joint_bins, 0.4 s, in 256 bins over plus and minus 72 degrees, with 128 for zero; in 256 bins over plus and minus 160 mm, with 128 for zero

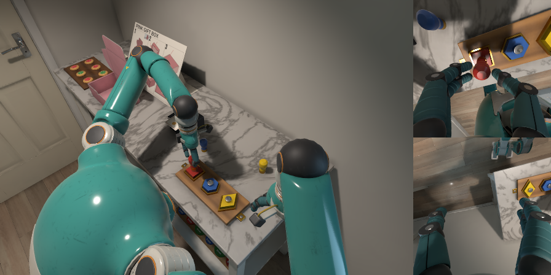R joints 154 99 -82 117 131 -114 -31, 330 -298 1142, 0 0 -100, 0 100 0, 126, tips 0 -75 146, 12 74 147, -12 74 147. L joints 132 70 -79 136 -65 83 -7, 326 117 967, -1 0 -100, -18 -98 0, 34, tips 0 26 145, 12 -25 146, -12 -25 146. Torso joints 390. Base. Camera 89 -449 1702, 33 61 -72, 85 -52 -6

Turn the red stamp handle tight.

128 128 128 128 128 128 128 255 128 128 128 128 128 128 128 128 128 135 129 119 128 129 123 209 70 128 128 128 128 128 128 128 128 128 128 128 128 128
